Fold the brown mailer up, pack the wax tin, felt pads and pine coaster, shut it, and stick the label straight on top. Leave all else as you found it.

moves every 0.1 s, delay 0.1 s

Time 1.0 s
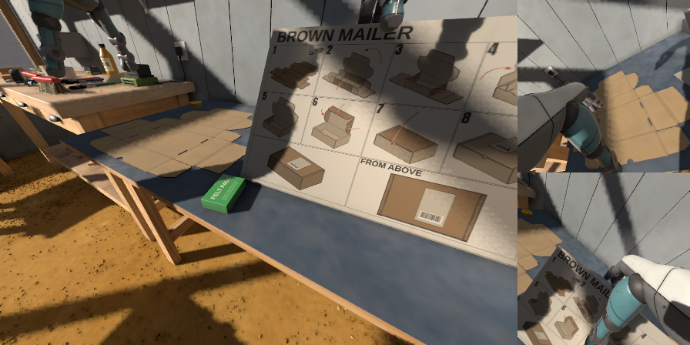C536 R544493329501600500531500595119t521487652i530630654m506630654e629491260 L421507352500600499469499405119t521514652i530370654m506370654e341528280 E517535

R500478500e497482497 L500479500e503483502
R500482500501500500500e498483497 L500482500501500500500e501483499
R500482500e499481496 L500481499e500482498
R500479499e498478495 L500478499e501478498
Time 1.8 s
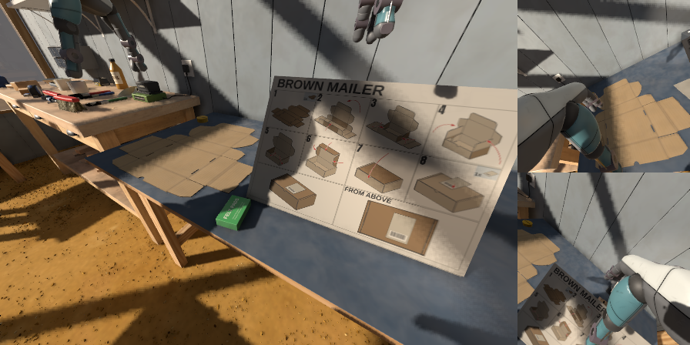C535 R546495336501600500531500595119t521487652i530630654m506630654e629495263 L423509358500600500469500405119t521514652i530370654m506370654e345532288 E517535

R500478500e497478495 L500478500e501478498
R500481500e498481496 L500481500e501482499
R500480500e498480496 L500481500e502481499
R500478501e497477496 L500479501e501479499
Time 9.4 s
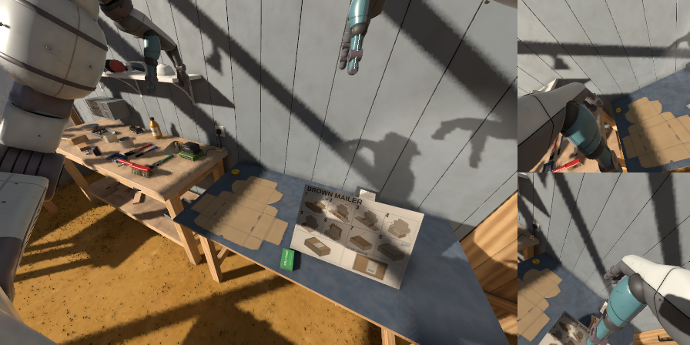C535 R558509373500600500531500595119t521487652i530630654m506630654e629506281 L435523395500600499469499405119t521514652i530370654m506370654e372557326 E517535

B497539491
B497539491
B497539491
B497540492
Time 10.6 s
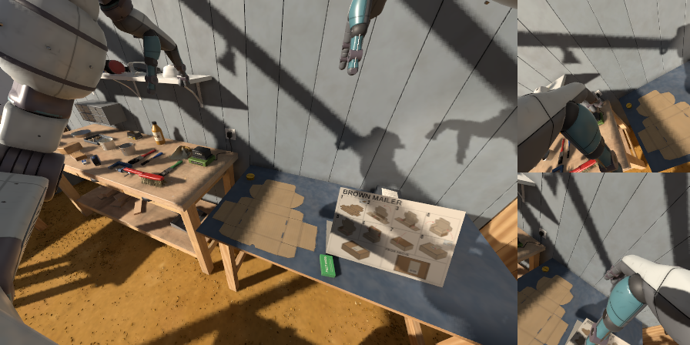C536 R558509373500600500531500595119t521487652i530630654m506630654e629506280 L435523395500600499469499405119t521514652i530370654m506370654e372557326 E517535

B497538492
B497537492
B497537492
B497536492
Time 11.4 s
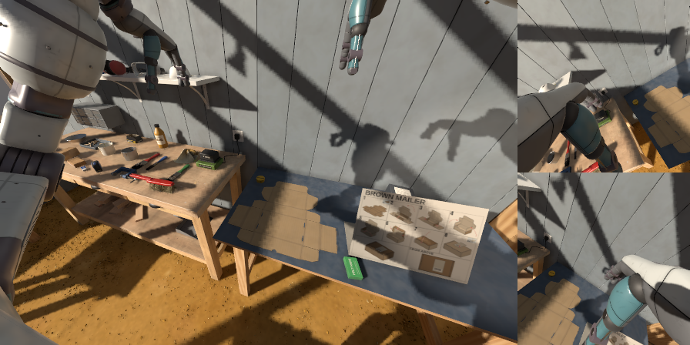C536 R558509373501600500531500595119t521487652i530630654m506630654e629506280 L435523395500600499469499405119t521514652i530370654m506370654e373557326 E517535

B498528494
B498527495
B498525495
B498523494
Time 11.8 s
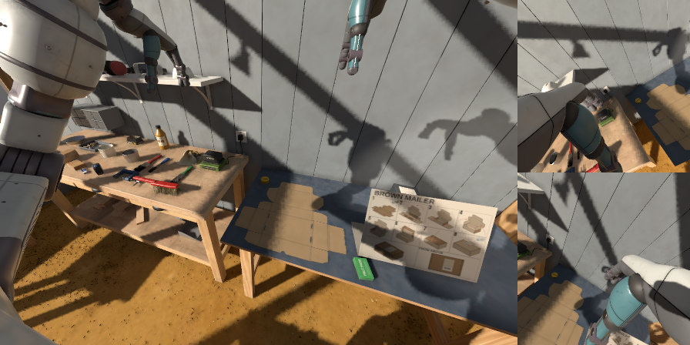C536 R558509373501600500531500595119t521487652i530630654m506630654e629506281 L435523395500600499469499405119t521514652i530370654m506370654e373556326 E517535

B498521495
B498520496
B498518496
B499515496
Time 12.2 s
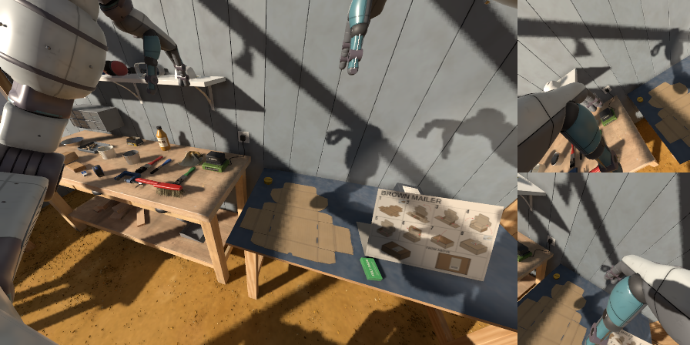C536 R558509373501600500531500595119t521487652i530630654m506630654e629506280 L435523395500600499469499405119t521514652i530370654m506370654e373557326 E517535

B499513497
B499511498
B499509498
B499506499
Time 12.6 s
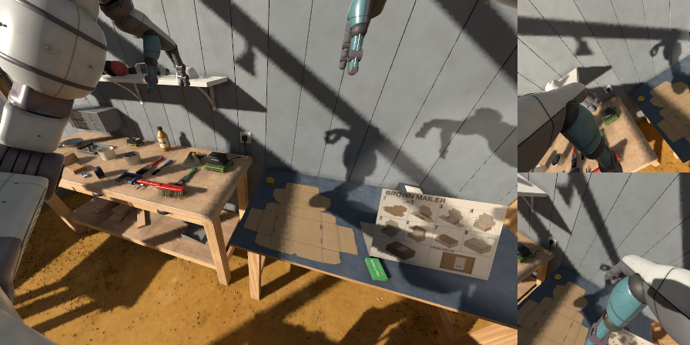C536 R558509373501600500531500595119t521487652i530630654m506630654e629506280 L435523395500600499469499405119t521514652i530370654m506370654e373557326 E517535

B500504499
hold
hold
hold
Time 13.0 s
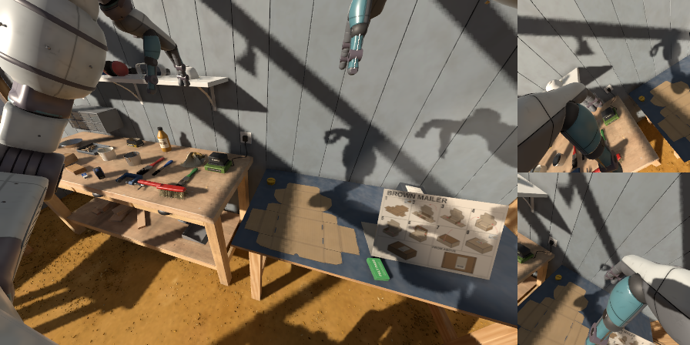C535 R558509373501600500531500595119t521487652i530630654m506630654e629506281 L435523395500600499469499405119t521514652i530370654m506370654e373557326 E517535

hold
hold
hold
hold
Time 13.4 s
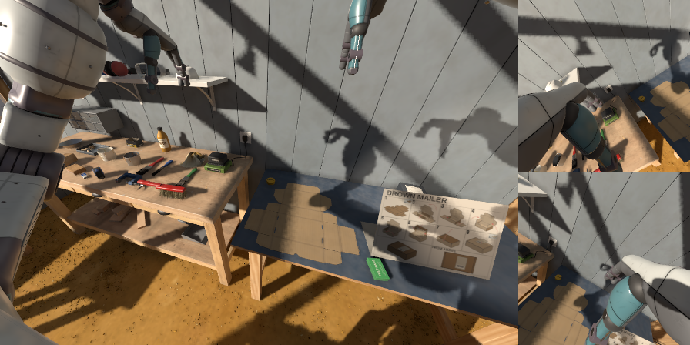C536 R558509373500600500531500595119t521487652i530630654m506630654e629506280 L435523395500600499469499405119t521514652i530370654m506370654e372556326 E517535

hold
hold
E496503
E478518
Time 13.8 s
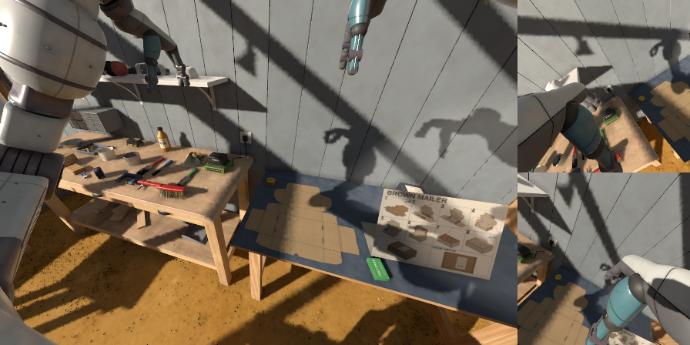C536 R558509373501600500531500595119t521487652i530630654m506630654e629506280 L435523395500600499469499405119t521514652i530370654m506370654e372557326 E517535

E452538
E434552
E437550
E458533
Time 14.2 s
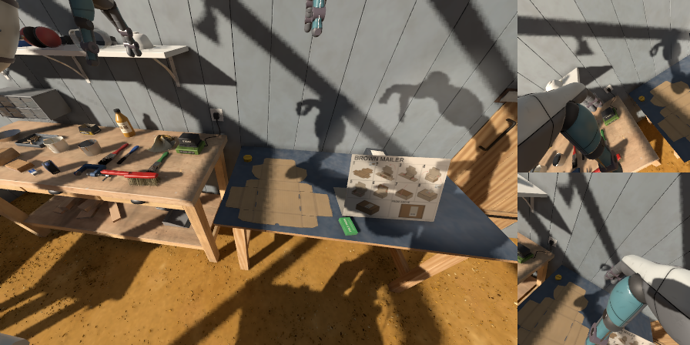C544 R529505382501600500512500599119t521487652i530630654m506630654e616502305 L403519381500600499488499401119t521514652i530370654m506370654e356553300 E506544

hold
hold
hold
hold
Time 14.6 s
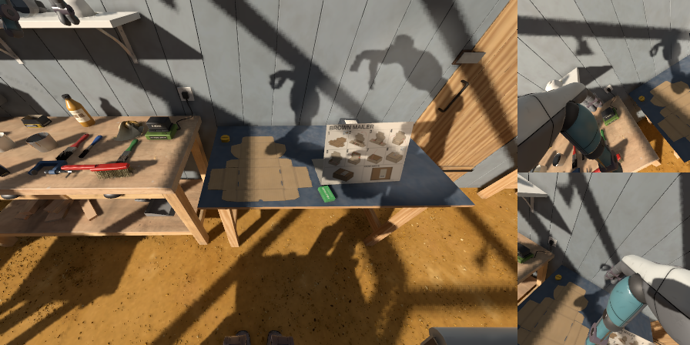C549 R512504385501600500501500600119t521487652i530630654m506630654e607500318 L388517370500600499499499400119t521514652i530370654m506370654e349551285 E500549

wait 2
Rt500502501i500498501m500498500 L513518507499500501500t500498501i500502501m500502500e494497491
Rt500505501i500494501m500494500 L525535515498500501500t500495501i500506501m500506500e490494485
Rt500509501i500491501m500491500 L530543517498500502500t500491501i500509501m500509500e492494487
Rt500510501i500490500m500489500 L530542518498500501500t500490501i500510500m500511500e498501497
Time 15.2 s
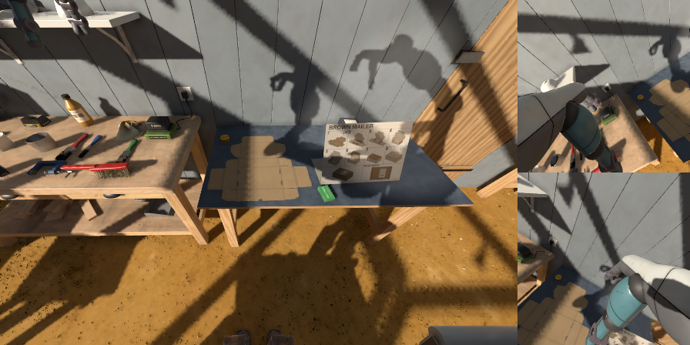C549 R512504385501600500501500600118t521489653i530627654m506628654e607500318 L393525373499600497499497400119t522511652i530373654m506372654e347550282 E500549

Rt500511500i500490500m500489500 L530543517498500501500t500494500i500504500m500505500
Rt500511500i500490500m500489500 L530545518498500501500t500495500i500504500m500505500
Rt500511500i500490500m500489500 L530542518499500501500t500499500i500501500m500501500
Rt500503500i500498500m500498500 L530542517498500501500t500491501i500507501m500504500
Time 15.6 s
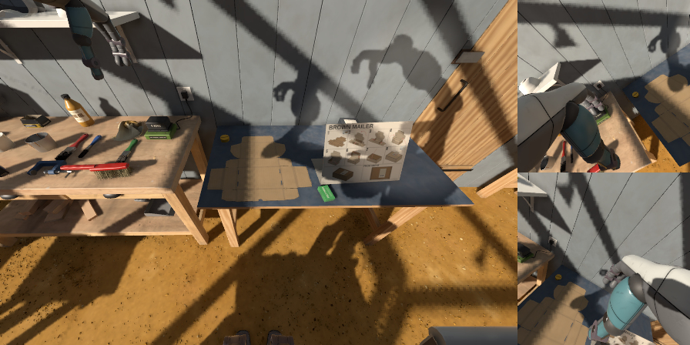C549 R512504385501600500501500600092t522502653i530614655m506614654e607500318 L405543380496600494499494400100t522502653i530382655m506381654e348553284 E500549

Rt500514500i500491500m500495500 L530542517498500501500t500498500i500501500m500501500
Rt500501500i500499500m500498500 L530542517498500502500t500497500i500501500m500501500
Rt500502500m500498500 L529543517t500489500i500507500m500505500e514515514
Rt501513499i500491499m500493499 L529543517499500501500t500501500i500499500m500501500
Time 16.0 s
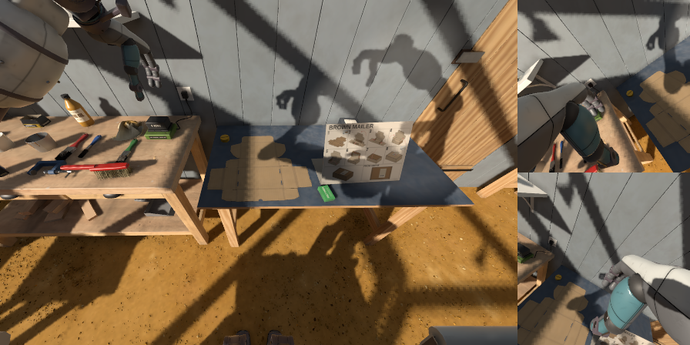C549 R512503385501600500501500600073t522513653i530605655m506608654e607500318 L418562387494599490500490400093t522498654i530385655m506384654e355560292 E500549

Rt500499500i500499500m500498500 L529542517498500501500i500499500m500501500
Rt500498500 L529543517498500502500
L528543516499500502500
L526544515498500502500
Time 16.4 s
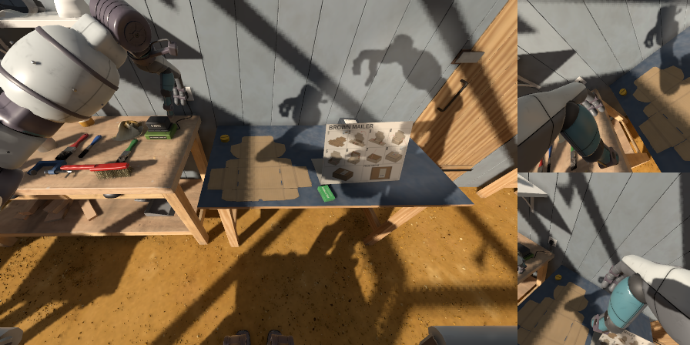C549 R512504385501600500501500600070t522514653i530604655m506605654e607500318 L431580394492599487500487401092t522497654i530386655m506386654e362568299 E500549

L523545513
L519547511499500501500e514517507
L515550508498500502500e511517504
L512551507498500502500e511518503
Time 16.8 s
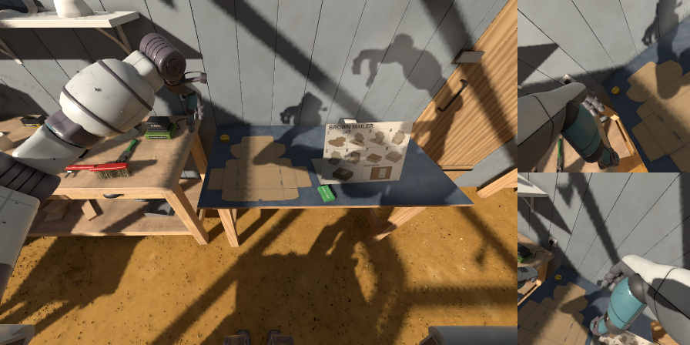C549 R512504385501600500501500600074t521511653i530605655m506605654e607500318 L441600400490598484501484401092t522498654i530385655m506386654e370576303 E500549

L511553506499500501500e512523500
L509552506499500501500e514527499
L508553505498500502500
L508554505
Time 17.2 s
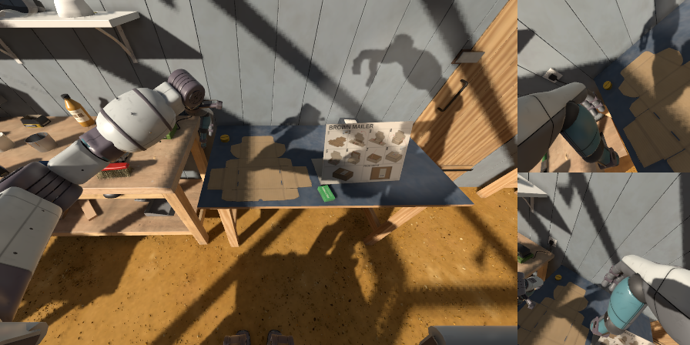C549 R512503385501600500501500600074t521511653i530605655m506605654e607500318 L446623403487597480501480402092t522498654i530385655m506386654e376585304 E500549

L508553505499499502500
L508553505498500502500
L508553505498500501500e515517501
L508549504499500501500e514515501
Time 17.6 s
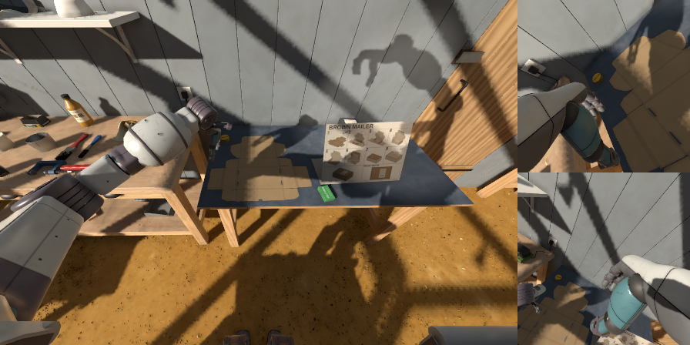C549 R512503385501600500501500600074t521511653i530605655m506605654e607500318 L449646404485596477502477403092t522498654i530385655m506386654e383595304 E500549

L505530502
L502510501
hold
hold
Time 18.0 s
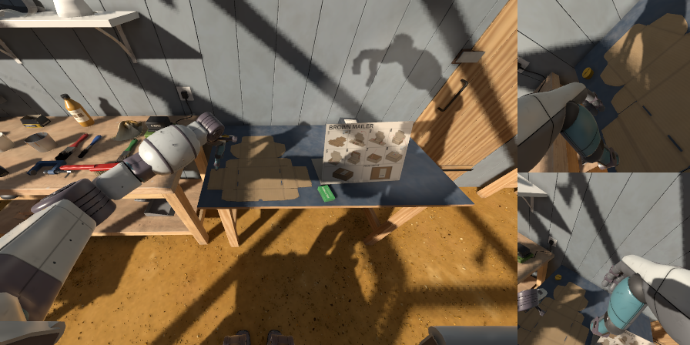C549 R512504385501600500501500600074t521511653i530605655m506605654e607500318 L451659406484596475503476403092t522498654i530385655m506386654e387599304 E500549

hold
hold
hold
R500500501
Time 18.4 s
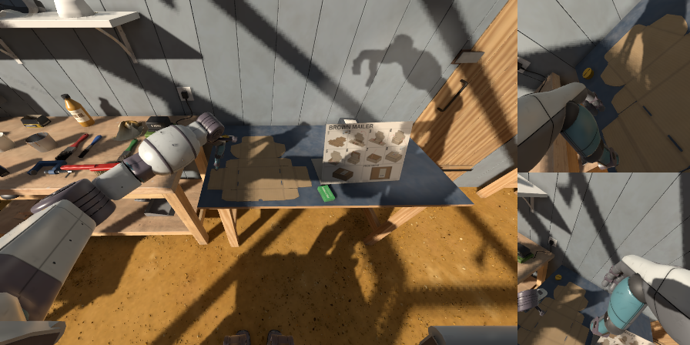C549 R512504385501600500501500600074t521511653i530605655m506605654e607500318 L451659406484596476502476403092t522498654i530385655m506386654e387599305 E500549

hold
R500500500
hold
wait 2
R498502500499500501500
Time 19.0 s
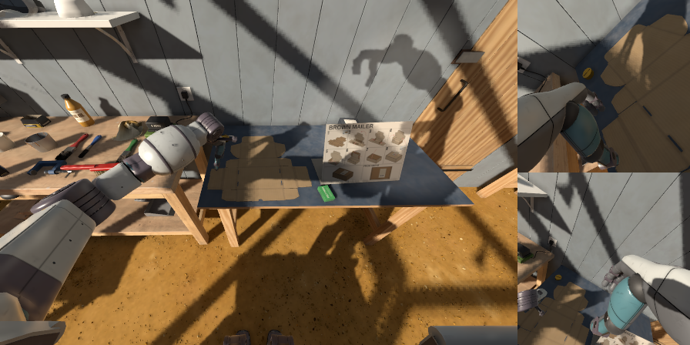C549 R512504386501600500501500600074t521511653i530605655m506605654e607500318 L451659406484596476502476403092t522498654i530385655m506386654e386599305 E500549

R495504499499500503500
R491507499498499506500
R488509498496499508500e502507502
R485511498495499510500e503509502
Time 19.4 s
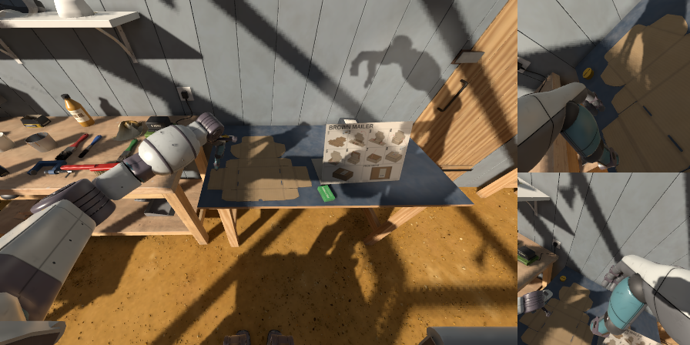C549 R509506385494600497500503600074t521511653i530605655m506605654e607502319 L451659406484596476502476403092t522498654i530385655m506386654e387599305 E500549

R482512496494499513500e503512503 L500500500
R478514495493499515500e504515503
R475515493491500517500e504517504
R473514491489500520500e504521505
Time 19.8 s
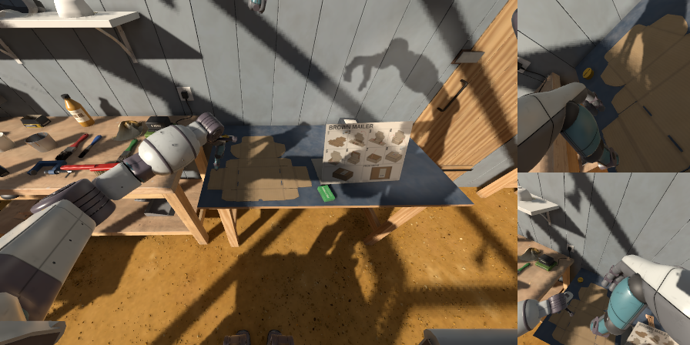C549 R500511383476596488498512599074t522511653i530605655m506605654e608507320 L451659406484596476502476403092t522498654i530385655m506386654e386599305 E500549

R472513490486501522500e505524505
R471509489484502524500e505524504
R471507487482502526500e506527503
R472503486479503527500e507530503
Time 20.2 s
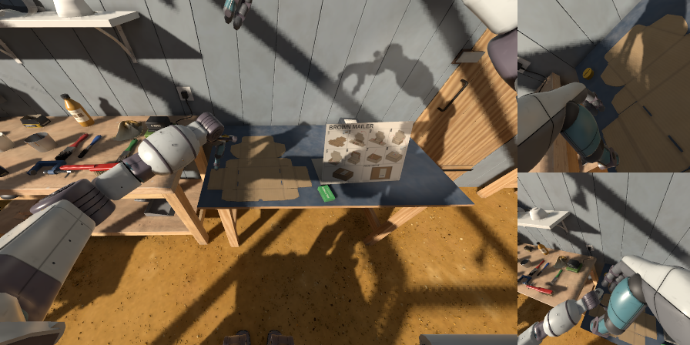C549 R486516377446579470493531595074t522511653i530605655m506605654e610516322 L451659405484596476502476403092t522498654i530385655m506386654e386599304 E500549

R474498487476505528500e507532502
R476495489473506529500e507535502
R480488492470507530500e508535500
R486485496467507531500e508537499
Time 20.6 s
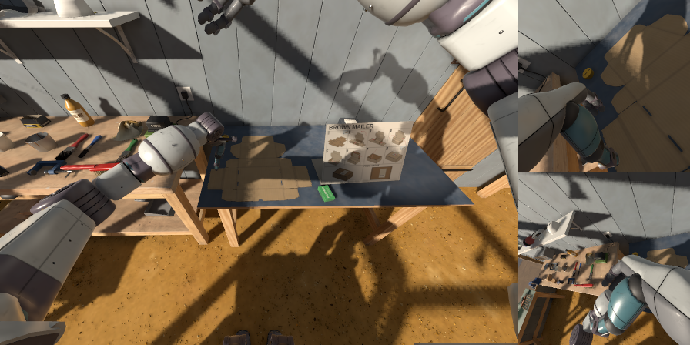C549 R473512371419536454481557580074t522511653i530605655m506605654e612528323 L451659406484596476502476403092t522498654i530385655m506386654e386599304 E500549

R493482501463508531500e508540497
R500481508460509531500e508540496
R507482516458508531500e508541494
R514486524455508531500e508542493
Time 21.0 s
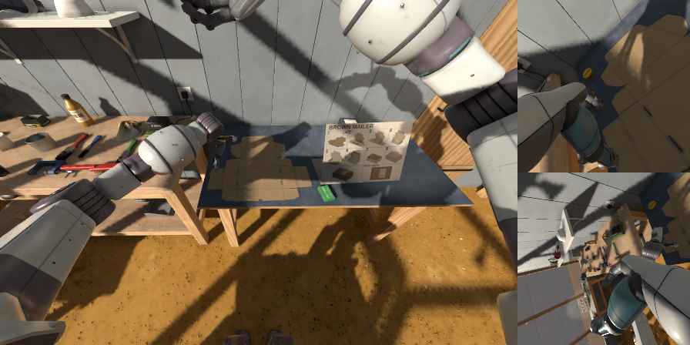C549 R470502373411473463458579545074t522511653i530605655m506605654e615544322 L451659406484596476502476403092t522498654i530385655m506386654e386599305 E500549

R522489532452508530500e508542491
R529499540450507530500e508542489
R534509547447507531500
R537522553445506531500
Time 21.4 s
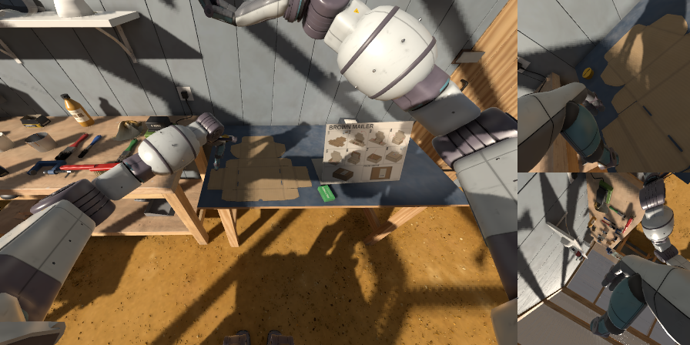C549 R481496390433427512426567497074t522511653i530605655m506605654e619560318 L451659405484596476502476403092t522498654i530385655m506386654e386599304 E500549

R537537556443506531500
R534552555442505530500
R527561549444504529500
R519569542447504527500
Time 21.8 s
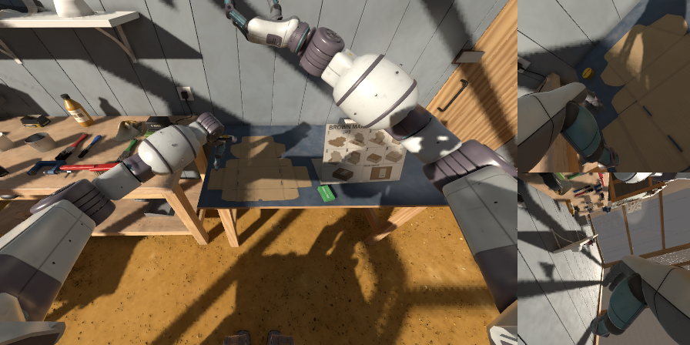C549 R497514416467443576406511468074t522511653i530605655m506605654e621576313 L451659405484596476502476403092t522498654i530385655m506386654e386599304 E500549

R512572535451505525500
R506574528453505524500e493518496
R502575521455506524500e493513498
R500574515457507523500e493509500
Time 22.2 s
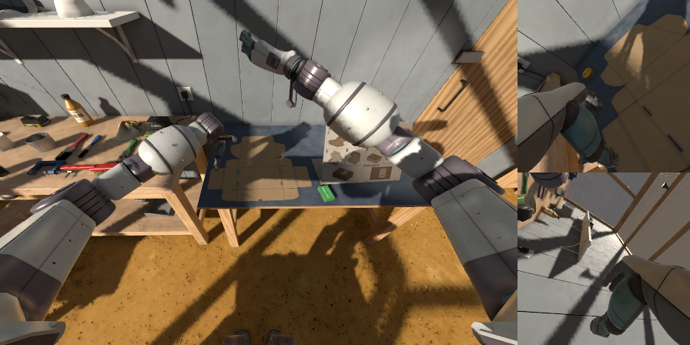C549 R503547431484501599411457486074t522511653i530605655m506605654e619586310 L451659406484596476502476403092t522498654i530385655m506386654e386599305 E500549

R498577511458509521500e493506502
R500581507459512519500e494501504
R504586503458514516500e496494506
R512587499459516512500e499487507
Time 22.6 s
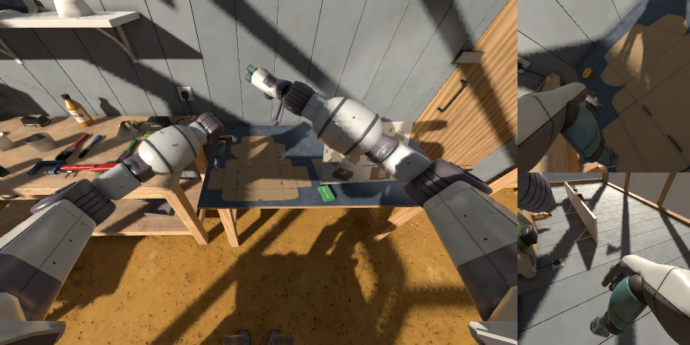C549 R503583435489555583430437533074t522511653i530605655m506605654e616589311 L451659406484596476502476403092t522498654i530385655m506386654e387599305 E500549

R521580495463517506500e502480508
R529570492468517501500e505476507
R535560490472516498500e506474507
R539551489475515497500e507474506
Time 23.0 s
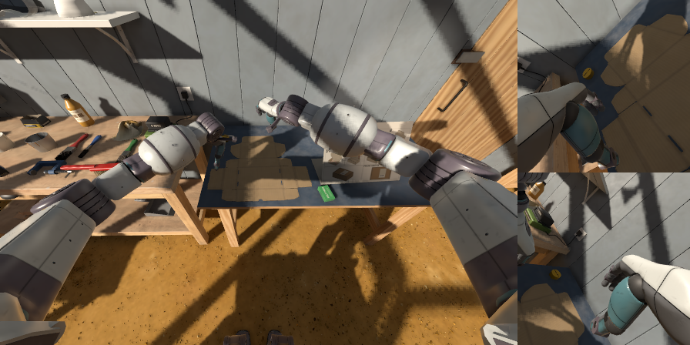C549 R513619431500589546448460576074t522511653i530605655m506605654e617582313 L451659406484596476502476403092t522498654i530385655m506386654e386599304 E500549

R541543487477515497500e506476504
R541537486479515496500e505477504
R540531485481514496500e505478503
R539527485483513496500e504482502
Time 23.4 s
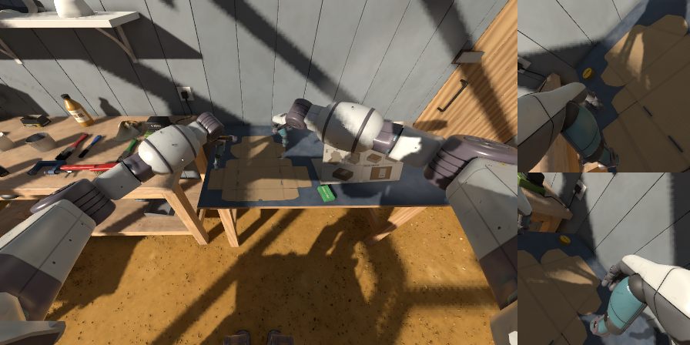C549 R531638424511598514467490594074t522511653i530605655m506605654e620572315 L451659406484596476502476403092t522498654i530385655m506386654e386599305 E500549

R536520486485512496500e504483502
R533516486487511496500e503484502
R529514486489510496500e502488502
R525509489491509497500e502489501
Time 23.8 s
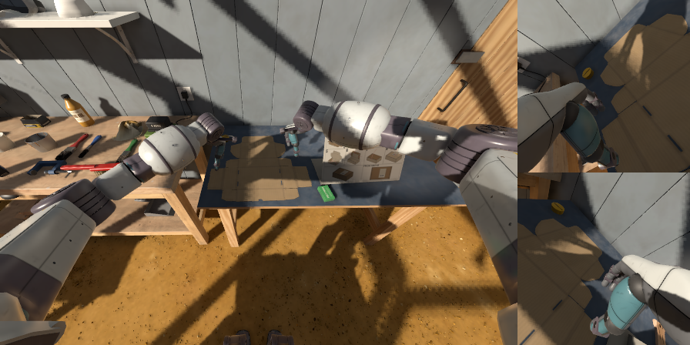C549 R547647416516598491484512598074t522511653i530605655m506605654e622565315 L451660406484596476502476403092t522498654i530385655m506386654e386599305 E500549

R520507491492508498500e501491501
R516505493494506498500e501493501
R512503495496504498500e501495501
R508502497497503499500e500496501
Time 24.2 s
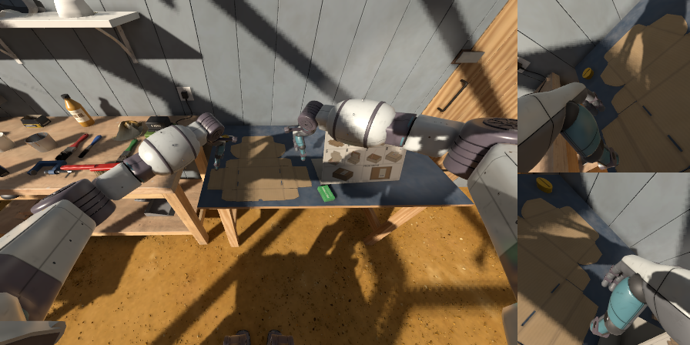C549 R556650412518596479495522597074t522511653i530605655m506605654e623561315 L451660406484596476502476403092t522498654i530385655m506386654e387599305 E500549

hold
hold
hold
hold
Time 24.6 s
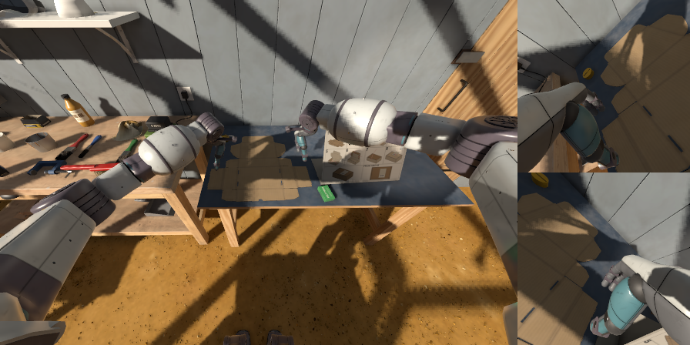C549 R557650411518596477497524597074t522511653i530605655m506605654e623560315 L451659406484596476502476403092t522498654i530385655m506386654e386599305 E500549

hold
hold
R500500499
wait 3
Le497492503
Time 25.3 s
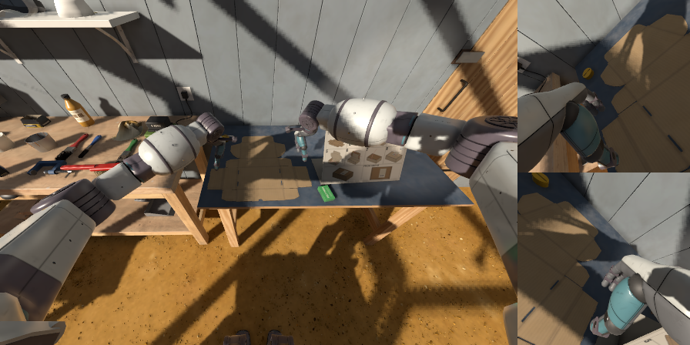C549 R557650411518596477497524597074t522511653i530605655m506605654e624560315 L451659406484596476502476403092t522498654i530385655m506386654e386599305 E500549

Le493481507
Le491474509
Le492472510
R500500499 Le493472510
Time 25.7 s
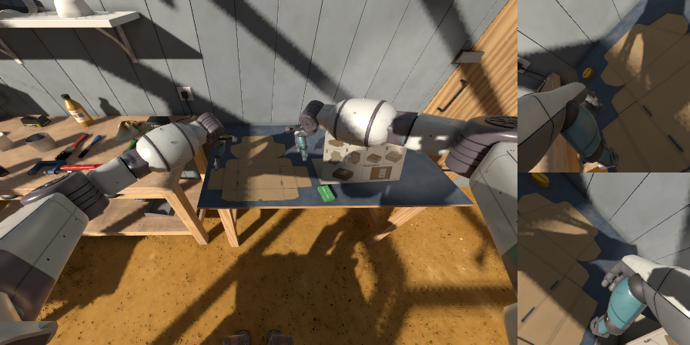C549 R557650411518596477497524597074t522511653i530605655m506605654e623560315 L451660406483596476503476403092t522498654i530385655m506386654e384593307 E500549

Le494472510
Le495472510
Le497471509
Le498471509
